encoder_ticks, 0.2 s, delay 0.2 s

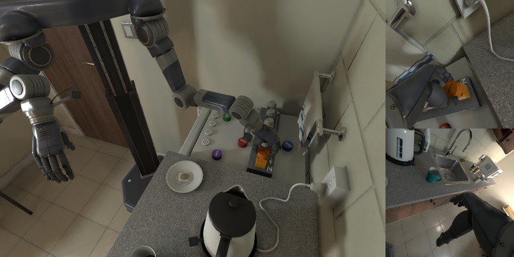R joints 52 63 -78 127 40 -97 59, 425 -159 302, 0 0 -100, 100 0 0, 96, tips 15 -12 123, 21 106 124, 4 106 125, -13 107 122, -28 104 102. L joints 37 28 -9 75 -15 -71 33, 505 511 122, -1 0 -100, -51 -86 0, 40, tips 16 -18 124, 24 -72 126, 6 -73 125, -9 -40 62, -21 -40 56. Torso joints 749. Base. Camera 910 113 791, -68 18 -71, 32 94 -7
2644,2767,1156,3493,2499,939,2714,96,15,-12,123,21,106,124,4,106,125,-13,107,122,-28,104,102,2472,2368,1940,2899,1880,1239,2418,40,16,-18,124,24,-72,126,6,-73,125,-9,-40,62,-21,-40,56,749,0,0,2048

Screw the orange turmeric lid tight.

2643,2767,1156,3493,2499,939,2714,96,15,-12,123,21,106,124,4,106,125,-13,107,122,-28,104,102,2618,2395,1930,2858,2307,1273,1720,25,16,-35,120,23,-61,123,6,-62,122,-10,-40,58,-21,-40,53,749,0,0,2048
